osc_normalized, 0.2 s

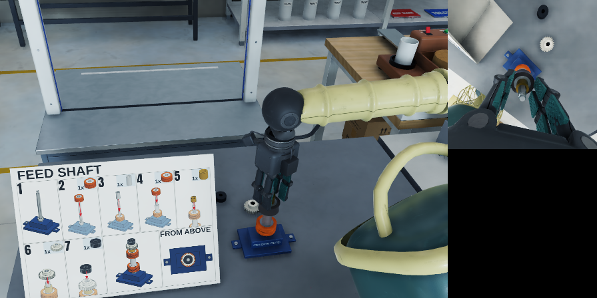R 521 -248 169, 0 0 -100, 0 -100 0, 40. Base. Camera 42 306 850, 60 -51 -61, -62 -78 4

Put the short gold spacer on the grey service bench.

[0.007, -0.001, 0.003, 0.000, 0.000, 0.000, 0.29, 0.000, 0.000, 0.000]
